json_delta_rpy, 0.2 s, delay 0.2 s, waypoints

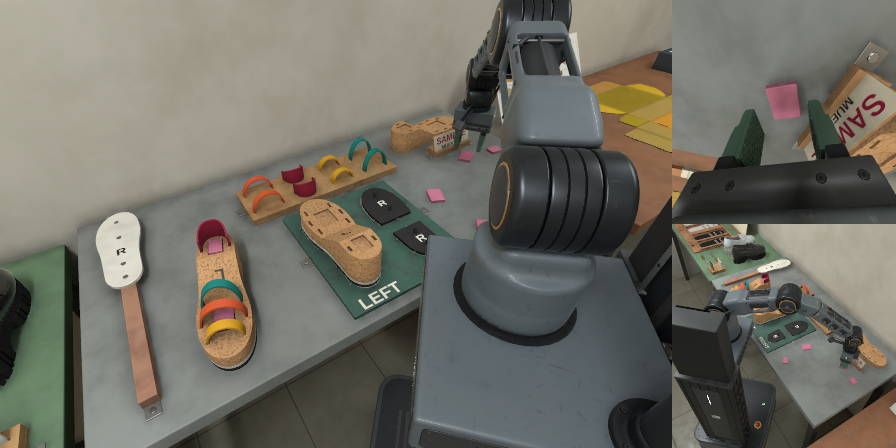R 87 -597 47, 0 -1 -100, 97 -24 0, 49. Base. Camera 203 361 555, 21 -72 -66, -97 -24 -5

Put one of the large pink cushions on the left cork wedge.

{"arm": {"position": {"x": 0.9, "y": -0.5, "z": -22.1}}, "base": {"forward": 0.2, "left": 0.0, "turn_left": 0.0}}
